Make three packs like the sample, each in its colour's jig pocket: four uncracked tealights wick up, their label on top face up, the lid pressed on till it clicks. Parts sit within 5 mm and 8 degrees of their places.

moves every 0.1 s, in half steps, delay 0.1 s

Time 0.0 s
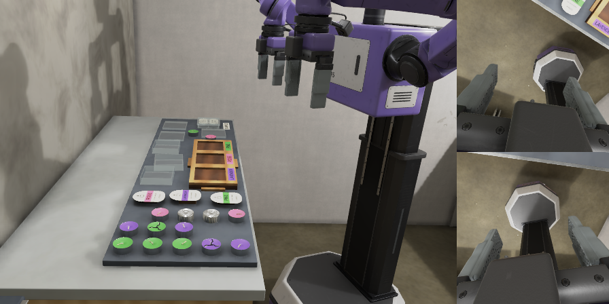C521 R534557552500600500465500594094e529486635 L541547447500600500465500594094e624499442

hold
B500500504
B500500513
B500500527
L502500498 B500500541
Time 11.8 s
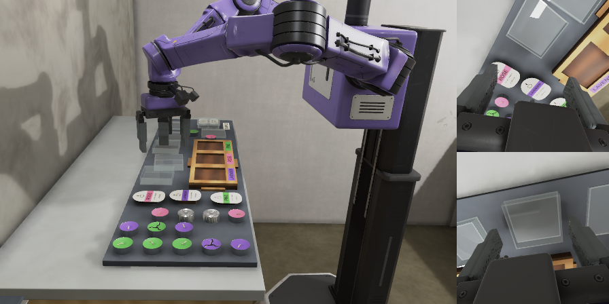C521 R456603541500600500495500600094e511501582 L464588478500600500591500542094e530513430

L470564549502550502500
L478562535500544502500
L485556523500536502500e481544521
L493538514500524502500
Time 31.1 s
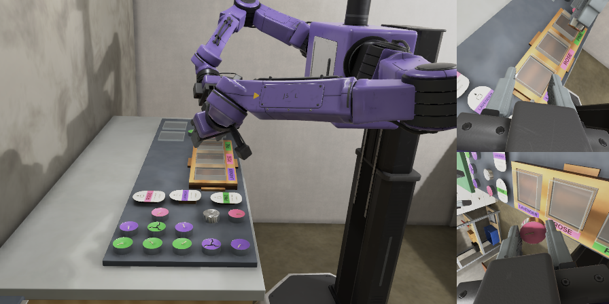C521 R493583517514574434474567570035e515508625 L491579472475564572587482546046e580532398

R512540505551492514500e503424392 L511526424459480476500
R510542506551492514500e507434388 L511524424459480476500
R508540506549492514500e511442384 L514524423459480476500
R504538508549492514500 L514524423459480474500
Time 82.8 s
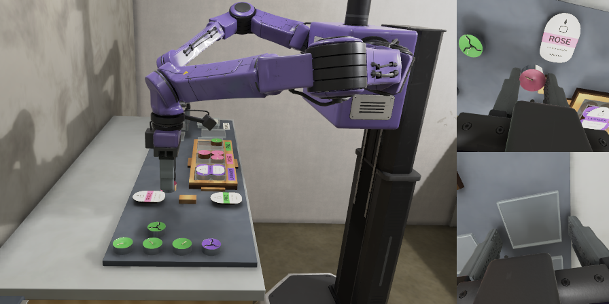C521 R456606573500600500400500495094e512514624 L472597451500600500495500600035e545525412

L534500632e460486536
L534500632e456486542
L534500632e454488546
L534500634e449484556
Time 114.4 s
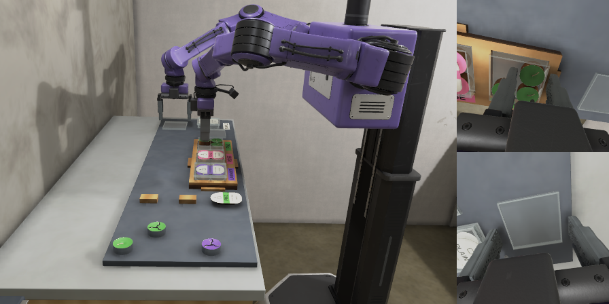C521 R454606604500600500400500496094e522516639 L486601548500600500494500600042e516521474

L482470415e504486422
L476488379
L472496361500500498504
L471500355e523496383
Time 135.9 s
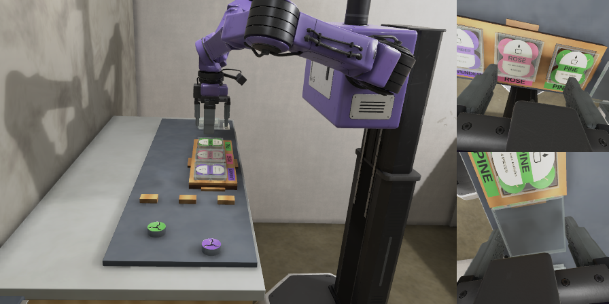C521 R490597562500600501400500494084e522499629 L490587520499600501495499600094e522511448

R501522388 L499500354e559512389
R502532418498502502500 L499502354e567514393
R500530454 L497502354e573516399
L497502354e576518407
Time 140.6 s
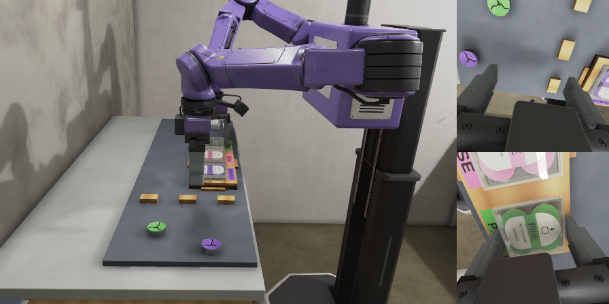C521 R490606543500600500400500495084e512501608 L488587442500600500495500600094e562522403

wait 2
R500494500
R500474502
R500448502
R500422502500504500500
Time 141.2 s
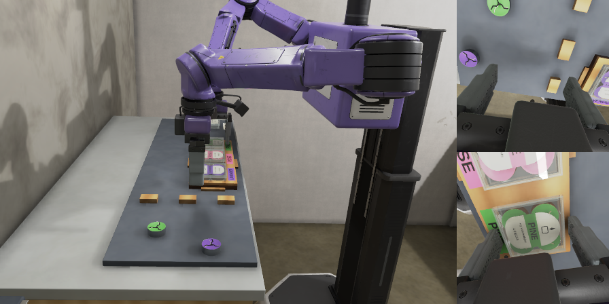C521 R490605543500600500400500495094e512501608 L488587442500600500495500600094e562522403

R500406506500510498500e531458523
R499402522500516498500e538456538
R496408542500520498500e544462552
R493434568500522500500e545472564
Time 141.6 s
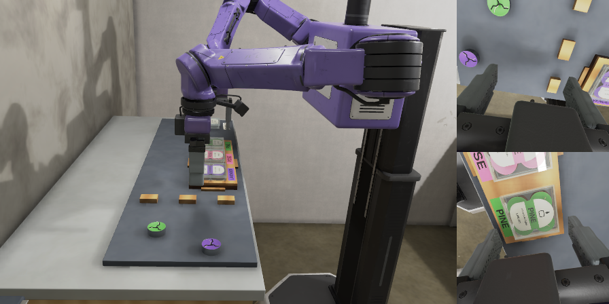C521 R490591544500600500400500499094e517494612 L488587442500600500495500600094e562522403

R492460584500522500500e543486570
R492482582502522500500e537496564
R495494568502520498500e528500549
R496498542502514498500
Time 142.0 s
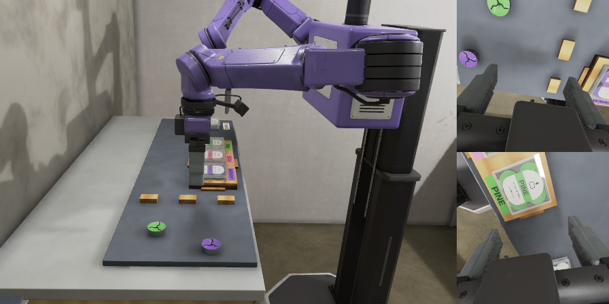C521 R489583555500600499401500511094e524491623 L488587442500600500495500600094e562522403

hold
R500500508
hold
hold
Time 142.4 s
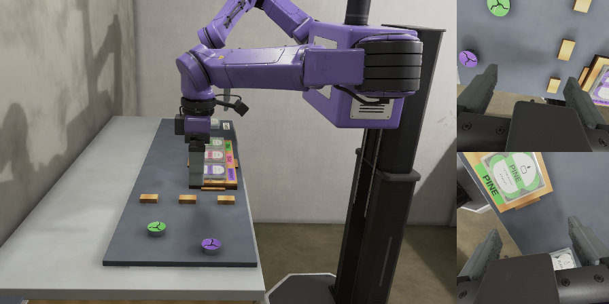C521 R489583560500600500401500517094e526491626 L488587442500600500495500600094e562522403

hold
R500500500
hold
hold
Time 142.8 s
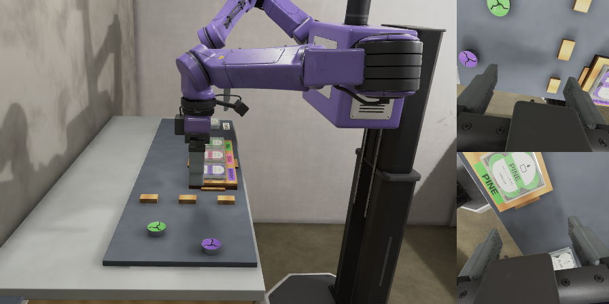C521 R489583561500600500401500517094e526491626 L488587442500600500495500600094e562522403

hold
hold
hold
hold
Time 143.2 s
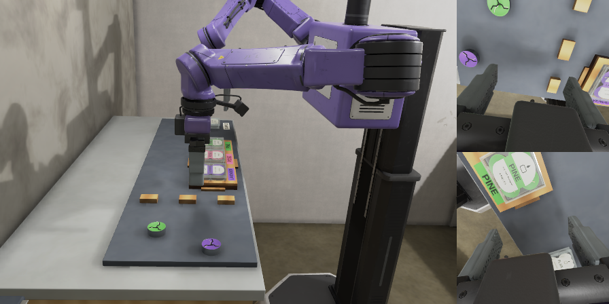C521 R489583561500600500401500517094e526491626 L488587442500600500495500600094e562522403

done
